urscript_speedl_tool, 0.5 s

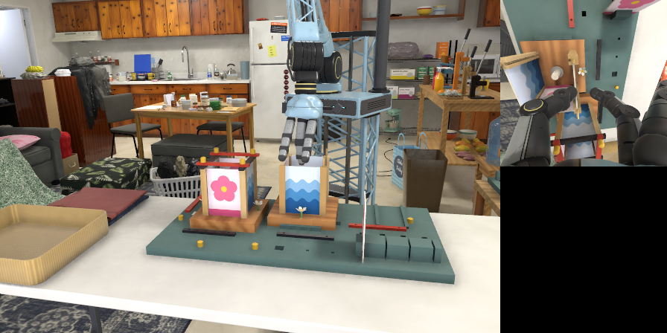R 143 305 1162, -4 99 -11, -32 -12 -94, 22, tips 0 -24 176, 30 125 157, 0 21 178, -30 125 156. Base. Camera 542, -1 27 96, 100 3 0

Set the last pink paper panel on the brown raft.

speedl(in_tool([0.114, 0.148, -0.017, 0.02, -0.12, 1.17]), a=5)
rq_move(219)
set_thumb([0.000, 0.000, 0.000])
set_index([0.000, 0.000, 0.000])
set_middle([0.000, 0.000, 0.000])
set_ring([0.000, 0.000, 0.000])
set_base([0.000, 0.000, 0.000])
